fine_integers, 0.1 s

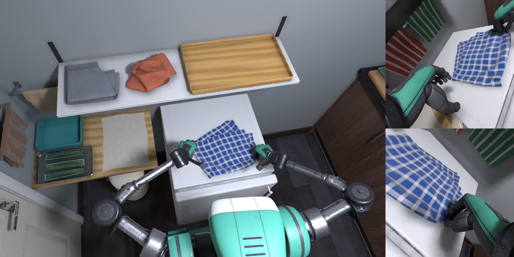R 460 -283 21, 4 1 -100, 97 22 4, 1, tips 12 35 126, 22 51 126, 4 50 126, -13 47 121, -28 49 109. L 479 84 157, 1 0 -100, -84 54 -1, 65, tips 15 -7 124, 21 -86 125, 4 -87 125, -12 -87 122, -28 -89 109. Base. Camera 3 214 1360, 45 -13 -88, -19 -98 4
45967,-28299,2090,19501,24356,555,80,1236,3484,12571,2175,5087,12579,432,5041,12591,-1282,4687,12115,-2790,4864,10904,47876,8430,15716,-14970,27559,-78,6485,1515,-660,12425,2104,-8628,12550,428,-8662,12520,-1239,-8689,12199,-2754,-8899,10923,0,0,0

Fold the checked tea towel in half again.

45832,-28356,1736,19526,24382,497,0,1563,5155,12117,2050,4308,12316,466,4508,12393,-1279,4764,12109,-2780,4861,10904,47914,8410,15695,-14972,27561,-72,6514,1525,-638,12424,2100,-8648,12549,431,-8681,12522,-1236,-8708,12199,-2738,-8912,10968,1,4,2
